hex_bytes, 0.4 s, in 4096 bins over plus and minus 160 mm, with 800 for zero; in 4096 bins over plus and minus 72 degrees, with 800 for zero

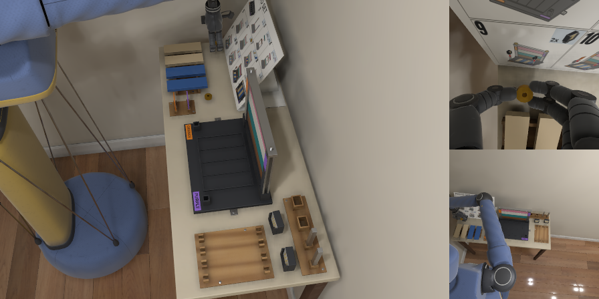R -40 1176 1395, 2 100 0, 16 0 -99, 18, tips 0 -23 158, 15 18 160, -15 17 160. Base. Camera 2066, 0 81 58, 100 0 0

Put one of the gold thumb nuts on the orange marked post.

869B773FB8067F6700FB78008228028007EF7F58007ED7F8800800800
